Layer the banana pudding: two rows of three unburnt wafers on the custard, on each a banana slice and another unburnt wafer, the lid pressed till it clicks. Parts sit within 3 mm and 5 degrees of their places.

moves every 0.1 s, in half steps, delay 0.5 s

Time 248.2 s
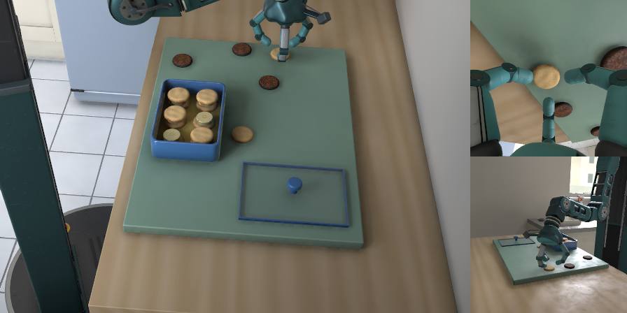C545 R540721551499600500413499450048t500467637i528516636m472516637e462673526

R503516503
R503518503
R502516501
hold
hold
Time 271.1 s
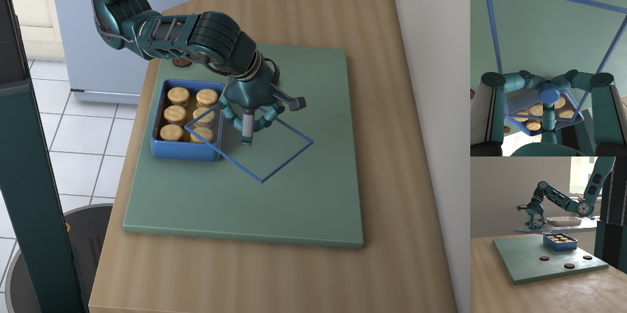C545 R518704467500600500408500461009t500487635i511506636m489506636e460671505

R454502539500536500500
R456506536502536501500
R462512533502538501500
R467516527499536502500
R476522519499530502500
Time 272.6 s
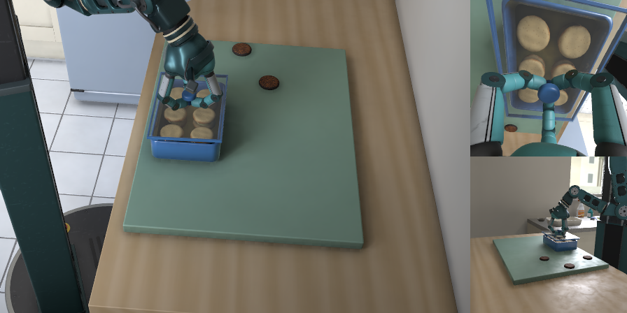C545 R492708489500600501409500541009t500487635i511506636m490506636e427671536

R502504501
R500506500
R499506502
R500506500
R500508500
R500508500
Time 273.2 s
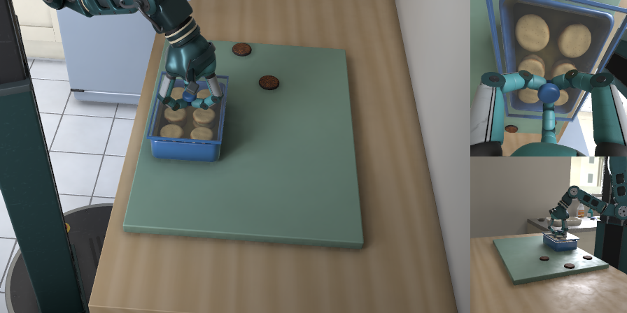C545 R492709490498600502409497542009t500487635i511506636m490506636e428672535

R500508500
R500506500
R500504500
Rt500507496i487494491m513494490
Ri487494491m513494490
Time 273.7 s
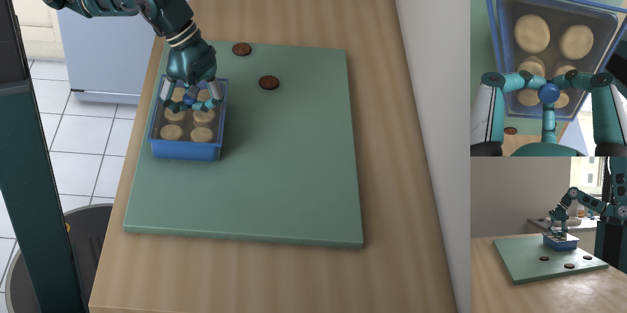C545 R492711490498600502409497541009t500487635i511506636m490506636e428671536

Ri487494491m513494490
Ri487494491m513494490
Ri487494491m513494490
R500506500i487494491m513494490
R500510500i487494491m513494490
R500514500i487494491m513494490
R500518500i487494491m513494490
R500522500i487494491m513494490
R500524500t500507495m512493491
R500528500
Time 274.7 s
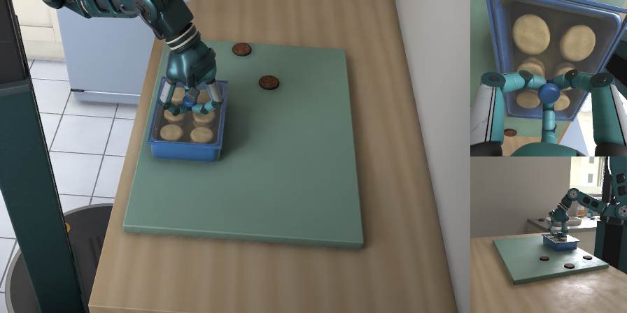C545 R492712490498600502409497541009t500487635i511506636m489506636e427671536

R502528501
hold
hold
hold
R500524500
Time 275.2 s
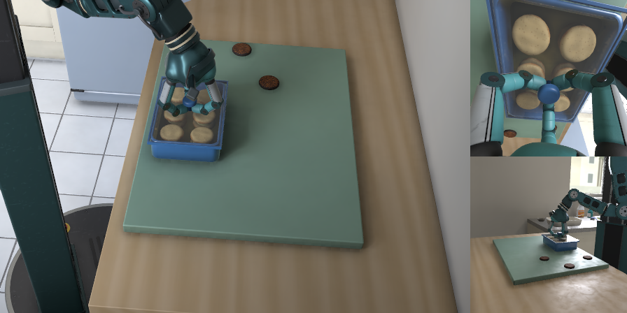C545 R492713490499600501409498541009t500487635i511507635m489506635e427671536

R500518500
R500510500
R500504500
R500498500
R500496500
R500496500
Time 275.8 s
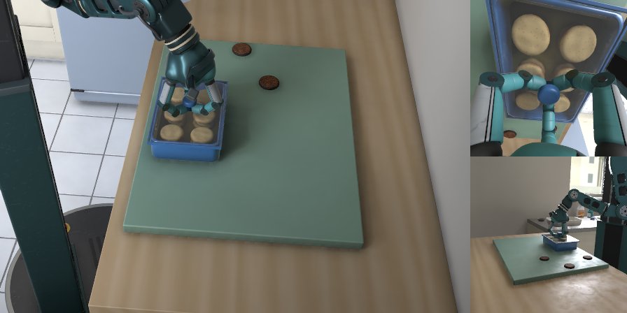C545 R492713490499600501409499541009t500487634i511507634m489506634e427671536

hold
hold
hold
Rt500504498i493496496m507496496
Rt500500499i499500500m501500500
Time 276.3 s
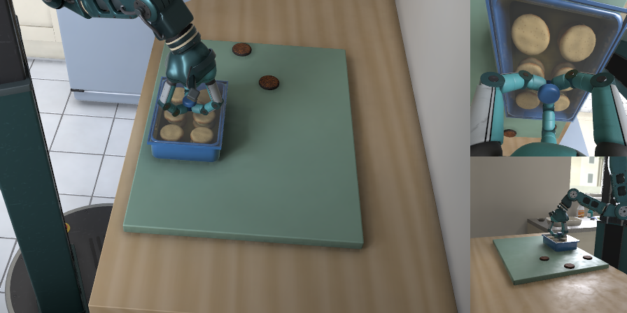C545 R492713490497600502409497541009t500487635i511506636m489506636e427671536

Rt500499500i501500500m499500500
Rt500498500i502501500m498501500
Rt500498499i502501499m498501499
Rt500497499i502501499m498501499
Rt500490501i508505499m491505499
Rt500485501i514508499m485509499
Rt500487502i514508500m485509500
Rt500493501i508505501m492505501
Rt500497501
Ri500500501
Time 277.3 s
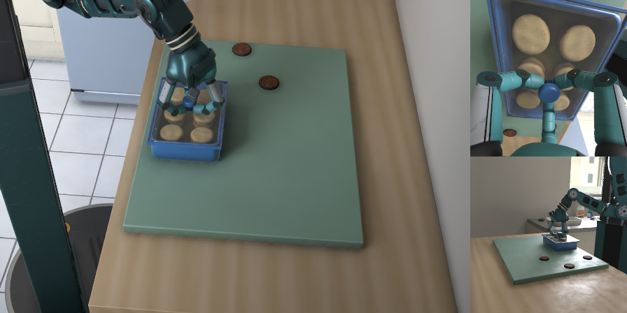C545 R492712490498600502409497541015t500484635i514508636m487508636e427671536

hold
Rt500499500
R502498501
R502492501
R500482500
R500472500t500501500
R500462500
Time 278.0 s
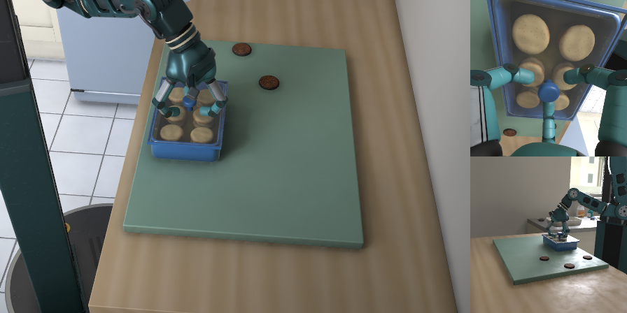C545 R492712490498600502409497541046t500469637i527516636m473516636e427671536

R500452500
R504444495500498500500
R515438489500494500500
R530436480502488501500
R542436472502482501500
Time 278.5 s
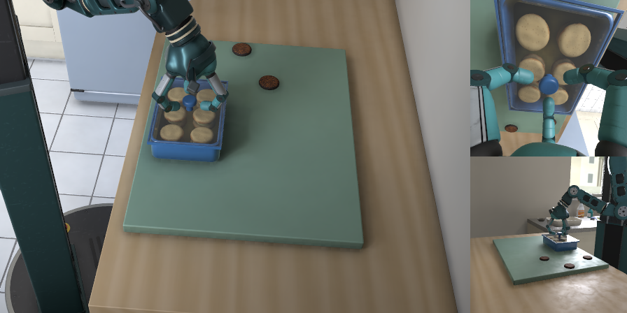C545 R492708490498600502409497541046t500469637i527516637m473516636e428672535

R547440469500480500500
R544448469500480500500
R538458474500484500500
R534466479500486500500
R528478482500488500500
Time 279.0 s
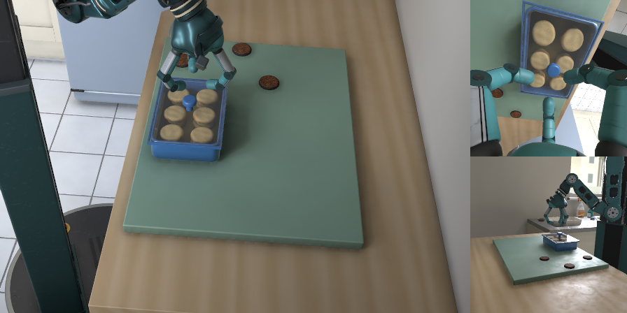C545 R496692487498600502407497536045t500469637i527516637m473516636e438674528

R523488485500490500500
R513496490500494500500
R505498497500496500500
hold
hold
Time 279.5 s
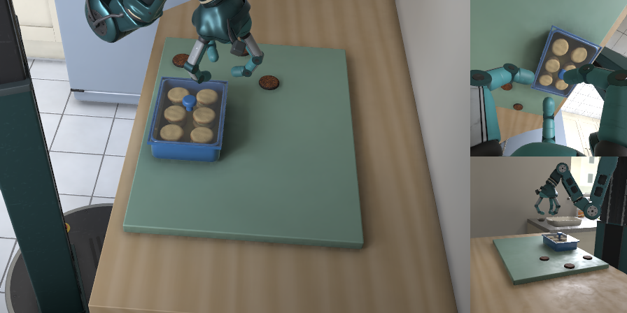C545 R506681480498600501402498521045t500469637i527516637m473516636e456673512

hold
hold
hold
hold
hold
